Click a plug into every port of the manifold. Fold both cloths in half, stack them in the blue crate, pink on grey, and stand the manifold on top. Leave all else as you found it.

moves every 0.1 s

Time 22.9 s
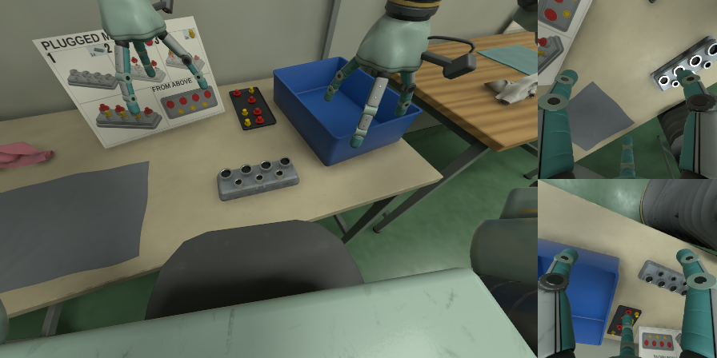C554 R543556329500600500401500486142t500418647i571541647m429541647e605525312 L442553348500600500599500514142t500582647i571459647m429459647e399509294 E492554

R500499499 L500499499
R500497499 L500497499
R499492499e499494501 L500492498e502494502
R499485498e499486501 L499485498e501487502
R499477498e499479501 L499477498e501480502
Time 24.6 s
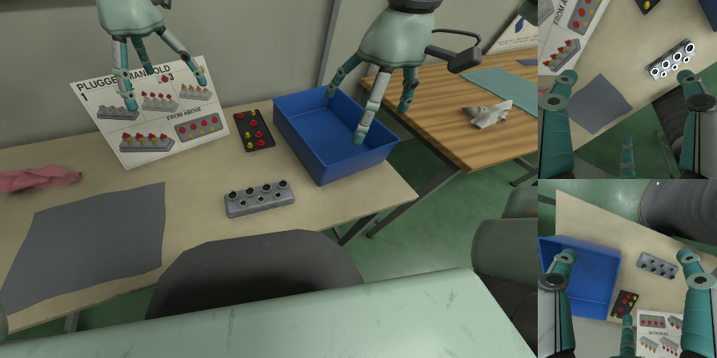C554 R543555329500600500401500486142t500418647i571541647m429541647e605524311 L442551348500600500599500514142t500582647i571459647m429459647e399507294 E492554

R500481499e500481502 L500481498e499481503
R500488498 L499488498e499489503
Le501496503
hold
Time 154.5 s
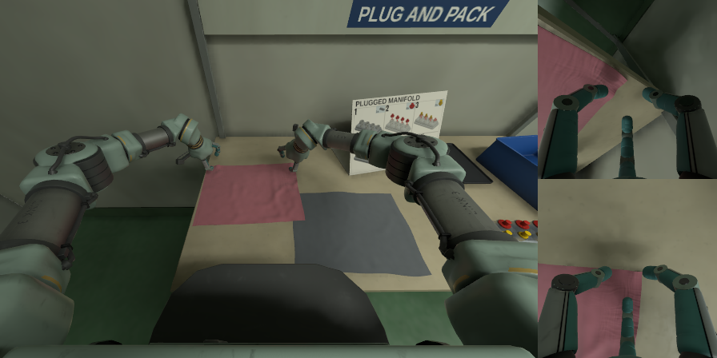C548 R521637400485586548590532470056t500467646i529517647m465521649e574568320 L434637401504591542406490531054t500533647i534480648m472483646e404567313 E500548

R466469463498495502500m505497499 L487469490499509504500i495503499
R458475458497494502500m506496498 L485475491498511505500i495503499
R456478459497494502500 L484478494497511504500
R456479460496493502500 L485478495498511504500
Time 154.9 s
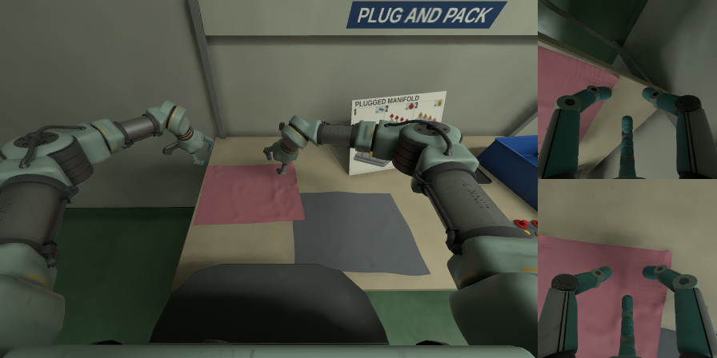C548 R505628386479587544591534476051t500467646i529517647m471517647e575561322 L429628399505592539411486544050t500533647i529483647m472483646e399560312 E500548

R456479461496493502500 L485479495498510504500
R456479460496493502500 L484479493498510505500
R456479459497493502500 L485479493498511505500
R456481458497493502500 L484480493498511505500
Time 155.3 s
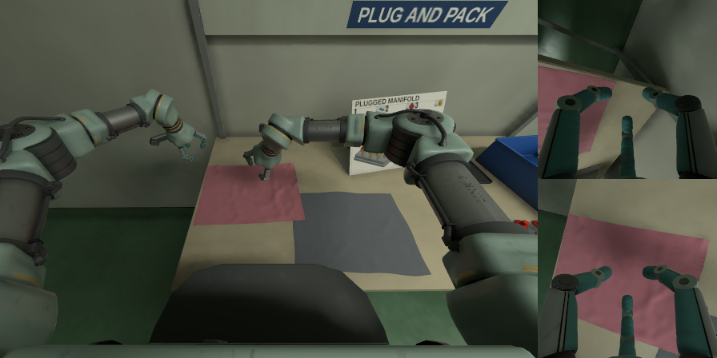C548 R490622373474589538592535481051t500467646i529517647m471517647e570555323 L423622397504593536418482555050t500533647i529483647m472483646e395555310 E500548

R456482459496493503500 L485482494499511505500
R455484459496494503500 L485484494499511505500
R455485459496494502500 L485485493499511506500
R455487458496493502500 L484486493499511506500
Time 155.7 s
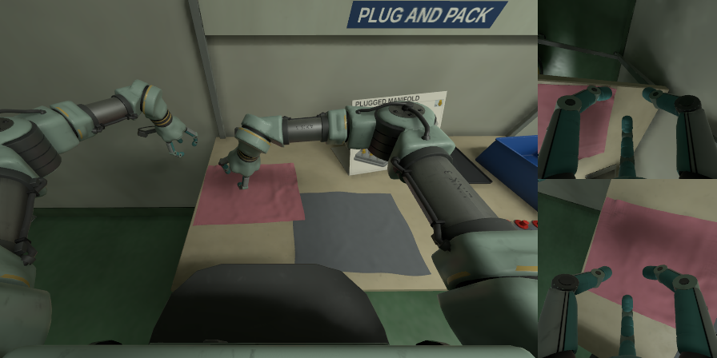C548 R473616357469589532592537487051t500467646i529517647m471517647e560552324 L417616395503594534429478567050t500533647i529483647m472483646e392551308 E500548

R455487458496493502500 L484488493499511506500
R455489458496493502500 L485488493500511505500
R455489459496493502500 L485489493500511505500
R456490459496493502500 L484489493500511505500
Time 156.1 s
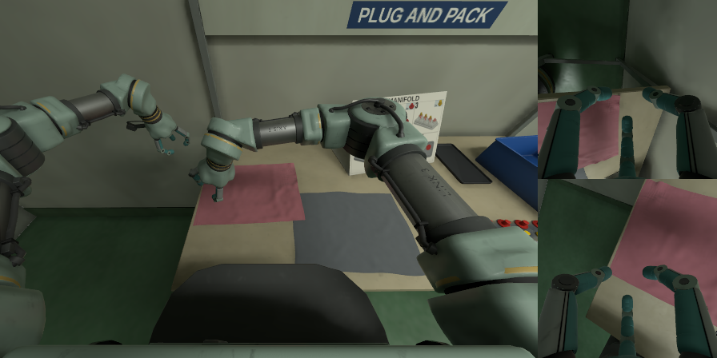C548 R453612340464590523592539495051t500467646i529517647m471517647e546551325 L410612393502594533442474577050t500533647i529483647m472483646e389548306 E500548

R457490460497493502500 L485489494499511505500
R464491466497494501500 L488491495499509505500
R473492474498496501500 L492492496500507504500
R485495485 L496495497
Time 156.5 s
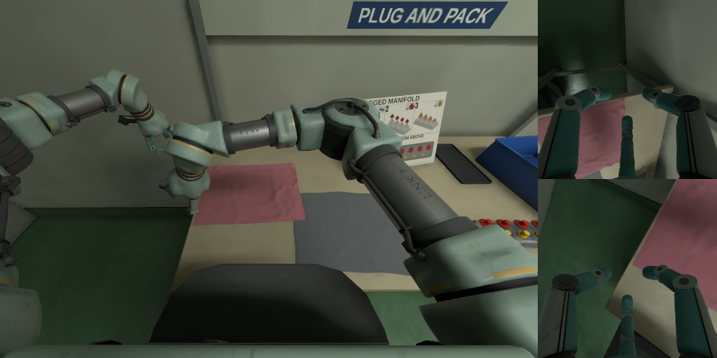C548 R440609328461591517592539500051t500467646i529517647m471517647e534550323 L406609392500594533453471583050t500533647i529483647m472483646e388546304 E500548

hold
hold
R502499499
hold
